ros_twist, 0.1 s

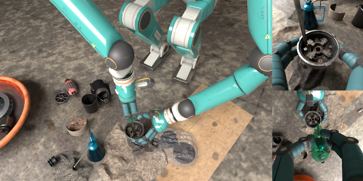R 526 84 272, -2 5 -100, 75 66 2, 13, tips 0 -14 144, 12 12 145, -12 18 146. L 504 80 80, 56 -66 -50, -77 -64 -2, 72, tips 0 46 145, 12 -43 146, -12 -43 146. Camera 828 325 846, -51 -36 -78, -54 84 -4

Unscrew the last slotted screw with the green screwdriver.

right_twist: {linear: {x: 0.010, y: -0.010, z: -0.004}, angular: {x: 0.05, y: 0.23, z: -2.04}}
right_gripper: {position: 0.000}
right_thumb: {thumb_x: 0.000, thumb_y: 0.000, thumb_z: 0.000}
right_index: {index_x: 0.000, index_y: 0.000, index_z: 0.000}
right_middle: {middle_x: 0.000, middle_y: 0.000, middle_z: 0.000}
left_twist: {linear: {x: 0.000, y: 0.000, z: 0.000}, angular: {x: 0.00, y: 0.01, z: 0.28}}
left_gripper: {position: 0.058}
left_thumb: {thumb_x: 0.000, thumb_y: 0.000, thumb_z: 0.000}
left_index: {index_x: 0.000, index_y: 0.000, index_z: 0.000}
left_middle: {middle_x: 0.000, middle_y: 0.000, middle_z: 0.000}
